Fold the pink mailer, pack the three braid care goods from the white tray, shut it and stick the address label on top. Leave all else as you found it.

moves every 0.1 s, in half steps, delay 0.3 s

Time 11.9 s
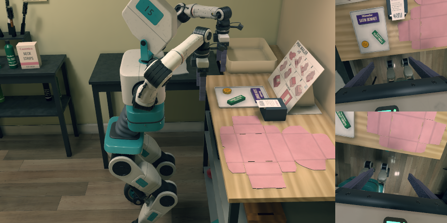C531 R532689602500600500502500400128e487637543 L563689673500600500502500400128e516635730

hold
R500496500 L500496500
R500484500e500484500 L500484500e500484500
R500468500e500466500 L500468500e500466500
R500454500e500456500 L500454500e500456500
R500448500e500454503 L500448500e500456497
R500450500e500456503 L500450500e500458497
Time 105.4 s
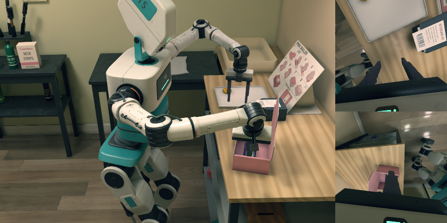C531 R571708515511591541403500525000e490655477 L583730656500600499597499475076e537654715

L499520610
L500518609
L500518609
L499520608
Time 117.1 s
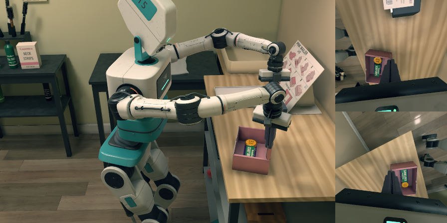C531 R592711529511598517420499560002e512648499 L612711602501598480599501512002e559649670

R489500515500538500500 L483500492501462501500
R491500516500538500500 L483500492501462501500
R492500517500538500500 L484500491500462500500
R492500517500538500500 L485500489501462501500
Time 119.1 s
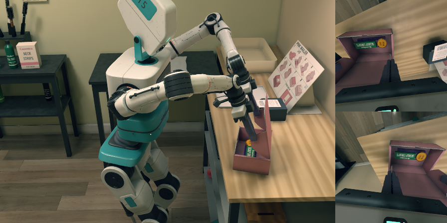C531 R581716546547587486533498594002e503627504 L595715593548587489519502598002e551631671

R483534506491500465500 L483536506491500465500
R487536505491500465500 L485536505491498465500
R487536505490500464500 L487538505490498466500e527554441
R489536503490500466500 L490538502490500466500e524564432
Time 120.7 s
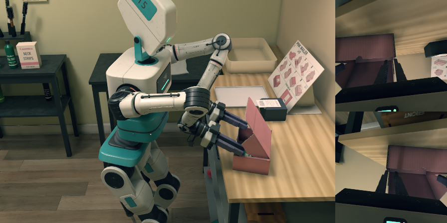C531 R573732548588541475530494595022e521649514 L586732595589540477522506597022e560651651

R464468513492494517500 L473474532515502511500
R485476508487490526500 L505488542526504519500
R496478507484486532500 L530494547526506524500e479450600
R497476506483486533500 L546494545520506529500e476476630
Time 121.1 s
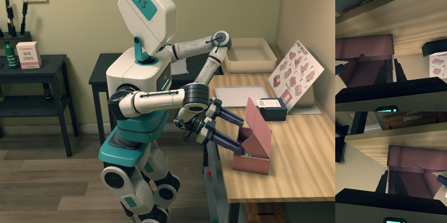C531 R566727550586546475528498596022e519643514 L580727599586546479523502597019e559645654

R497472506483484530500 L562496538510506534500e472508646
R496464510483482528500 L576496532502506537500e470532636
R493450513481478523500 L582496524499508537500e476544600
R489436515478476521500 L578498515499508537500e487534556
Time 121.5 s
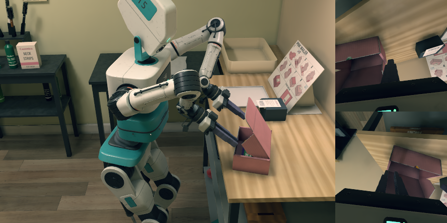C531 R566721551575562477516516597022e510629512 L590726609573566484527493596000e553640680

R486428515478474518500 L574502500499510537500
R488426516478472515500 L570506480496510537500
R489426517479472514500e443458497 L566510460493510534500
R491428516479472514540 L562514448493510534500
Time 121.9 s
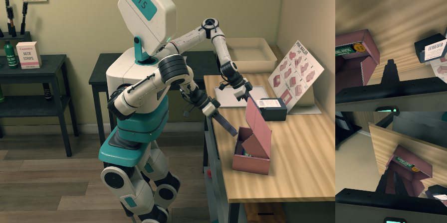C531 R563708555569570480495533594022e498616511 L607726612551584480533503594000e551646693

R498440517479474514540 L554516441493510531500
R506454514481476512540 L546518439493508529500
R516464515479474511540 L525522431490508529500
R523468516478472509540 L504526414486506527500
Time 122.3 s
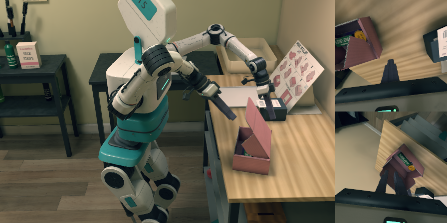C531 R561693558566573482472545585022e488609510 L621729602525593472537517591000e558653678

R529470519476472508528 L482530404483502525500
R532474518476472508500 L465532402481500523500
R535476518476470508500 L460528414484500518500
R536478517476470508500 L462524429489500512500
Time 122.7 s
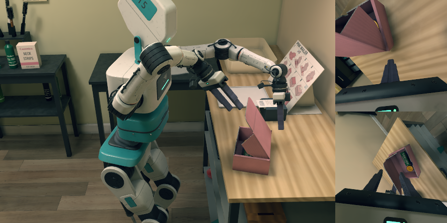C531 R567684563563576483450556566078e488609512 L621735581501592460535537586000e563664657

R537482515476472508500 L465518446492500506500
R540486515476472508500e519504523 L466516460
R542486514476470505500 L478512477
R542488514476470505500 L490504491
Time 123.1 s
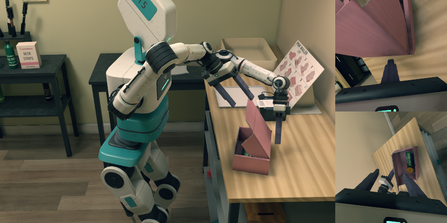C531 R574680566562577483436562546088e493610516 L614740567493588453532546583000e562671647

R530492509483478504500
R514498502
R503498500
hold
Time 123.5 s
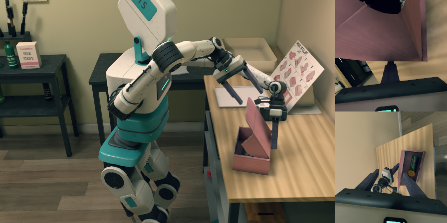C531 R582678569562577483426564521088e498612520 L611741564494588453532547583000e562671648

R500500500
R507508498
R514520497
R517524496
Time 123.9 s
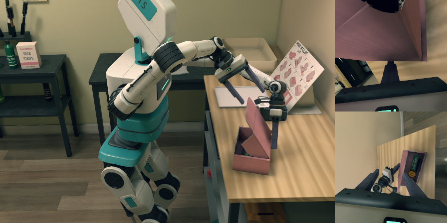C531 R583678569562577483426564520088e498612520 L611741564494588453532547583000e562671648

R517522496
R507520498499500499500
R493520502498500496500
R480530504500500494500 L500500500
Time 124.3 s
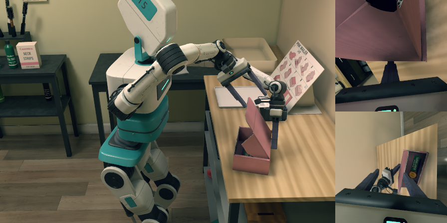C531 R586682568562577483426564520088e500614520 L611741564494588453532547583000e562671648

R475542507498500493500
R478550507497500492500 L500500500501500501500
R483556504e508498518
R494562500
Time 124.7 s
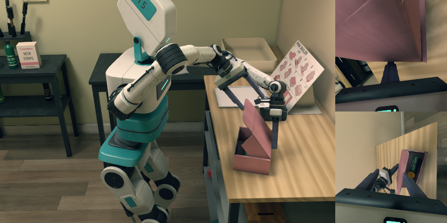C531 R581687569565574483428567520088e500613521 L611741564494588453532546583000e562671648

R506562497500500500500
R514560497503500508500
R521554495505500515500
R525546493507500522500
